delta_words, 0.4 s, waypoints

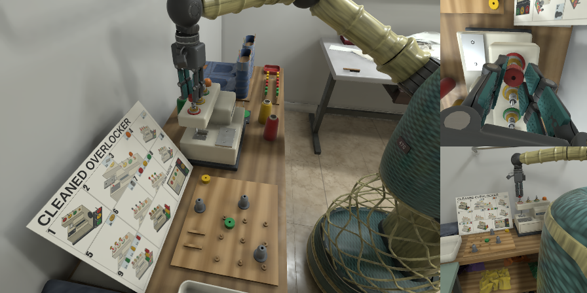R -86 356 656, 0 100 0, -90 0 44, 27. Base. Camera 617, 0 66 75, 100 0 0

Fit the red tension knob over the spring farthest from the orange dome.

R down 9 cw 10 close 4 B500500500
